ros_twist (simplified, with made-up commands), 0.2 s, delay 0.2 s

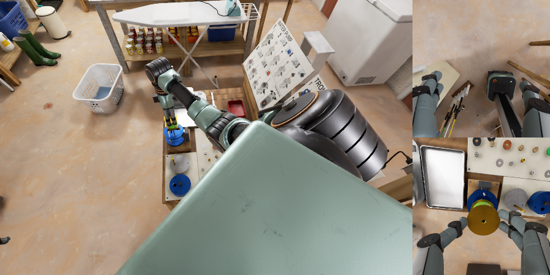R 562 -361 1025, -1 0 -100, -82 57 1, 51, tips 0 -31 147, 12 36 148, -12 37 148. L 552 337 1086, 0 0 -100, 0 -100 0, 126, tips 0 75 145, 12 -74 147, -12 -74 147. Base. Head -50 57. Camera 101 -54 1674, 35 -42 -84, -76 -64 0

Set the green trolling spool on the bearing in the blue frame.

right_twist: {linear: {x: -0.001, y: 0.000, z: -0.042}, angular: {x: 0.03, y: 0.04, z: 0.00}}
right_gripper: {position: 0.036}
right_thumb: {thumb_x: 0.000, thumb_y: 0.000, thumb_z: 0.000}
right_index: {index_x: 0.000, index_y: 0.000, index_z: 0.000}
right_middle: {middle_x: 0.000, middle_y: 0.000, middle_z: 0.000}
left_twist: {linear: {x: 0.000, y: 0.000, z: 0.000}, angular: {x: 0.00, y: 0.00, z: 0.00}}
left_gripper: {position: 0.126}
left_thumb: {thumb_x: 0.000, thumb_y: 0.000, thumb_z: 0.000}
left_index: {index_x: 0.000, index_y: 0.000, index_z: 0.000}
left_middle: {middle_x: 0.000, middle_y: 0.000, middle_z: 0.000}
cmd_vel: {linear: {x: 0.000, y: 0.000}, angular: {z: 0.00}}
head: {pan: 0.00, tilt: 0.00}
